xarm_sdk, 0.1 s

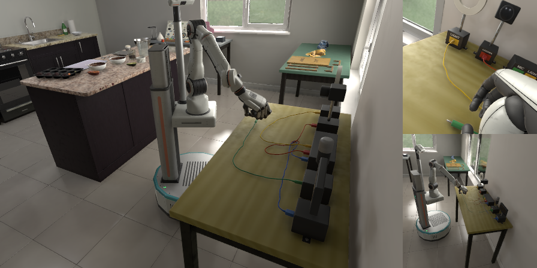R 420 -310 35, 10 23 -97, 94 -34 1, 15, tips 24 41 155, 24 93 156, 9 62 105, -14 57 94, -31 55 85. Base. Camera 221 -1641 681, -8 87 -49, 100 7 -4
arm.set_servo_cartesian([420.0, -310.0, 35.4, 179.4, -14.6, 70.0])
arm.set_gripper_position(93)
arm.move_thumb(23.7, 41.0, 154.8)
arm.move_index(24.5, 92.6, 156.3)
arm.move_middle(8.8, 61.8, 105.3)
arm.move_ring(-14.1, 56.7, 93.8)
arm.move_little(-30.6, 55.3, 84.6)
base.move(0.0, 0.0, 0.0)

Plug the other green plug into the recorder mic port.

arm.set_servo_cartesian([412.8, -308.7, 21.9, 180.1, -13.8, 72.4])
arm.move_thumb(23.8, 41.1, 154.8)
arm.move_index(24.0, 92.4, 155.9)
arm.move_middle(8.6, 62.3, 105.0)
arm.move_ring(-14.1, 56.7, 93.9)
arm.move_little(-30.3, 55.3, 84.7)
base.move(0.2, 0.0, 0.0)
